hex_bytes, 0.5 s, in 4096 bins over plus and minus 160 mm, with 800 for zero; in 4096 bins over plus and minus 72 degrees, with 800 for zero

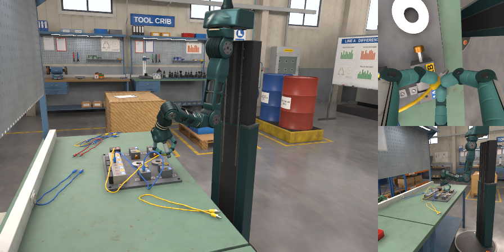R -89 469 1307, 25 95 21, 93 -18 -31, 9, tips 0 -15 136, 7 4 133, -13 7 136. Base. Camera 1414, 1 24 97, 100 -2 0

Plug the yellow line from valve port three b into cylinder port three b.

5EF4CA5CB9475BB698FFF80080D7F57E67EE7E780E7E67E5800800800
